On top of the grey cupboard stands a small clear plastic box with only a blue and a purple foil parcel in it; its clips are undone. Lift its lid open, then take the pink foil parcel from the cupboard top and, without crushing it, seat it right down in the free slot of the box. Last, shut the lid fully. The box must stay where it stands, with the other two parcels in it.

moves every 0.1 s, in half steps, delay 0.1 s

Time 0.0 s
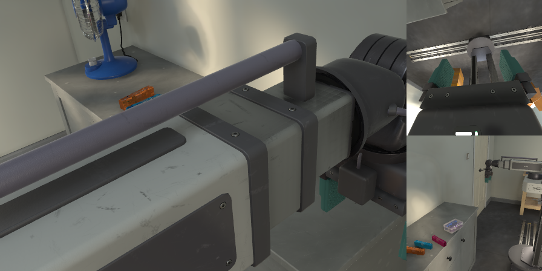C532 R540594342500600500560500420094e520546327

hold
B500504500
B500514500
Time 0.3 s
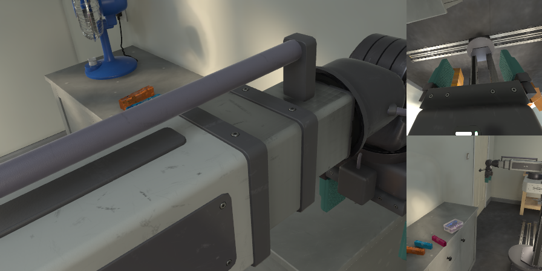C532 R540594342500600500560500420094e520546327

B500528500
B500541500
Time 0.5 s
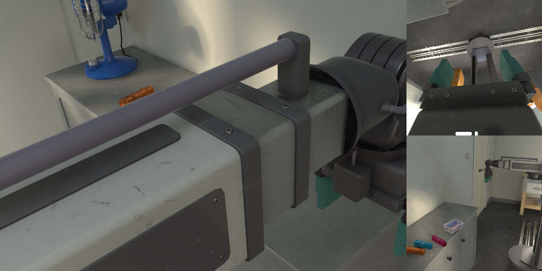C532 R538594345500600500560500420094e519546329

B500551500
B499558500
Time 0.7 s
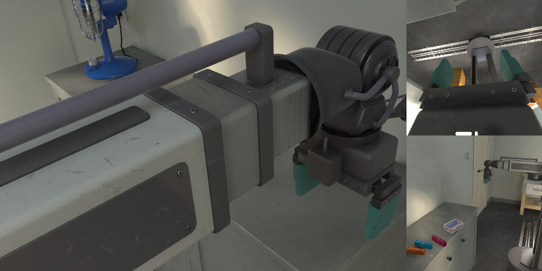C532 R532594353500600500560500420094e514546335

B499562501
B500560501
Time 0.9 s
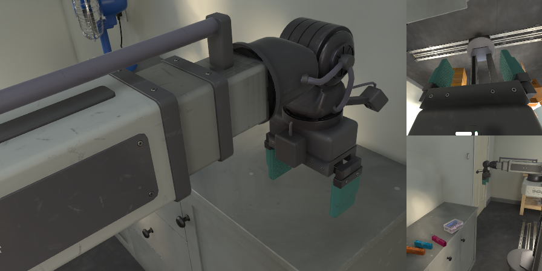C532 R522594366500600500560500420094e502546351

B500557500
B500550500
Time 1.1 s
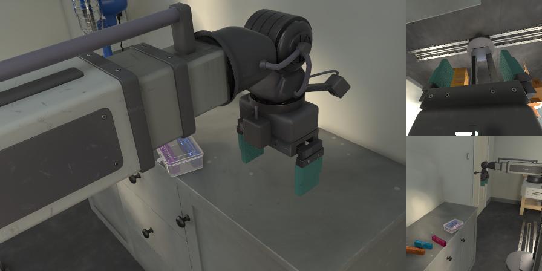C532 R514594376500600500560500420094e495546361

B500540500
B500527500
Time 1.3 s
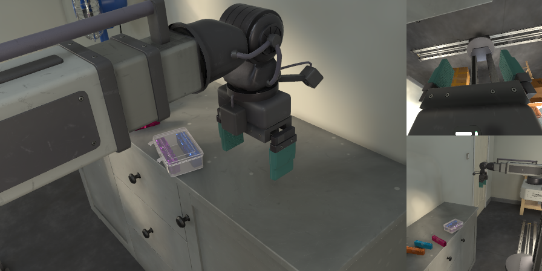C532 R508594384500600500560500420094e489546369

B500513500
hold
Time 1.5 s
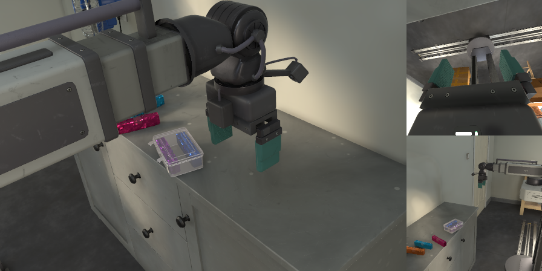C532 R507594387500600500560500420094e487546371

hold
R490500517497492497460 B500501500
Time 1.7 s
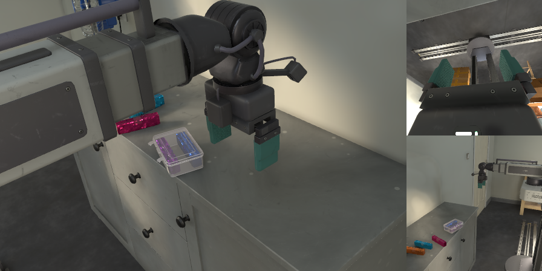C532 R507594386500600500560500420094e487546371

R474500540492484494460
R460498559489476491460
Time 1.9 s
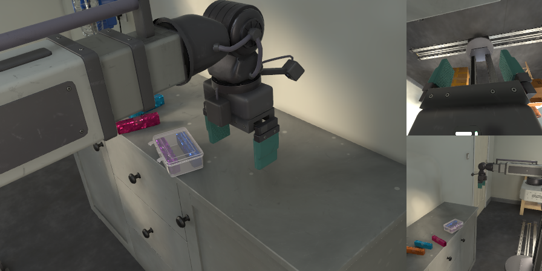C532 R505594389502600498563498422094e486546373

R458498566489472489500
R455496570488468487500
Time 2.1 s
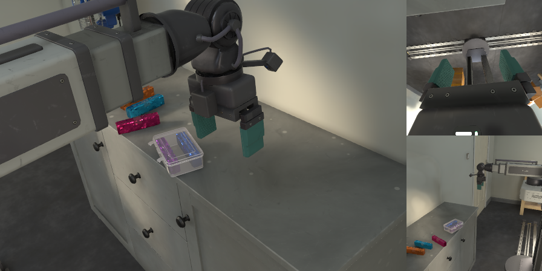C532 R500594397507599493572490431084e479546383

R452496575488468487460
R452494573489470484460
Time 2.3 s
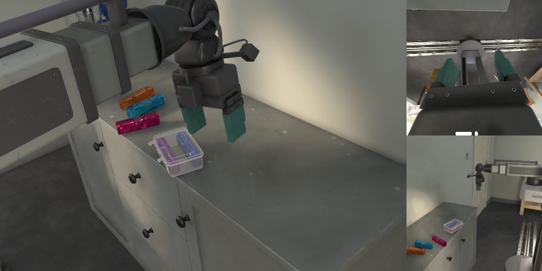C532 R496594403512599490577485438071e476546387

R454494573489470484460
R454492573491468484460
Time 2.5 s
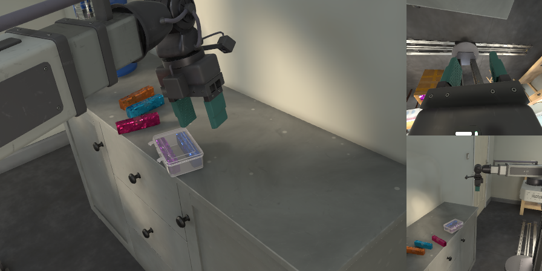C532 R491593411519597488582477448053e469546394

R454492573491468484460
R453490571493470483461
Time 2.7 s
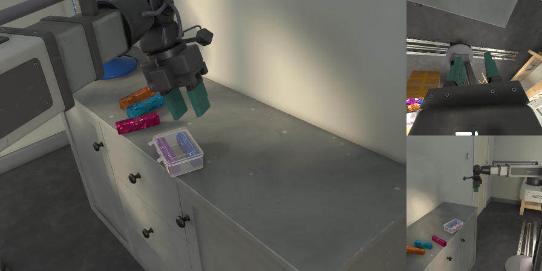C532 R484592421529595487587469461030e459546405

R452490573495470483500
R454488573495470483500
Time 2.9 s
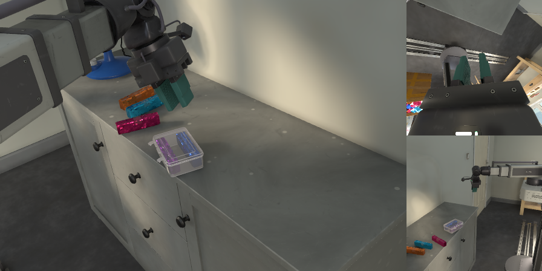C532 R479591429536593489588462472012e452546411

R454488573495468483500
R455486570497468482500
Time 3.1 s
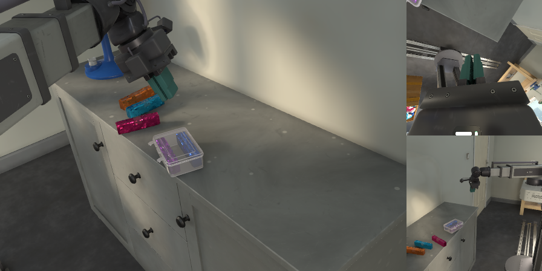C532 R474589437543590491588456483000e446546417

R453486571499470482500
R452484573499470482500
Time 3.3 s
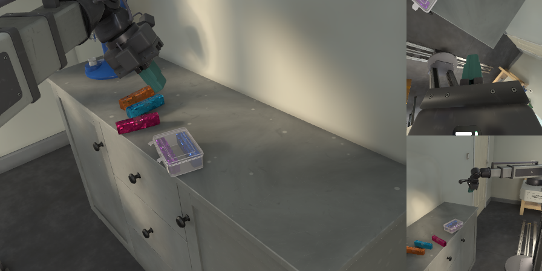C532 R471588442549587495587451491000e442546419

R454484573501468481500
R454482573503468481500
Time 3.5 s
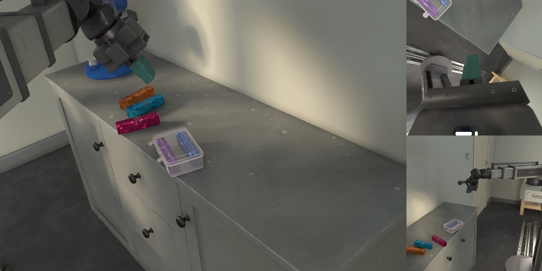C532 R465586450555584500584445501000e436546424

R455482570503470482500
R454480573503468482500
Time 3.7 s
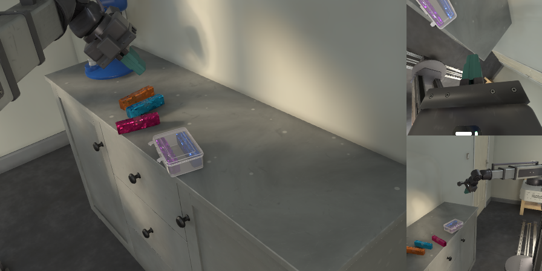C532 R459584460561579510578438512000e427546430

R455480570503468482500
R463482556505476486500
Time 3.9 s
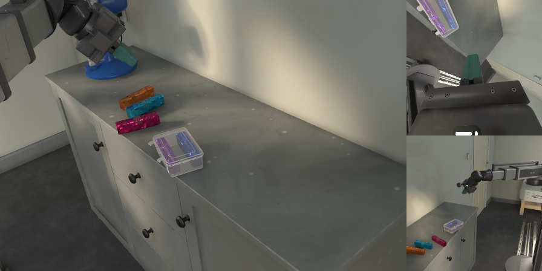C532 R454582468564574518572433520000e421546434

R474486540506482490500
R487492522503490495500
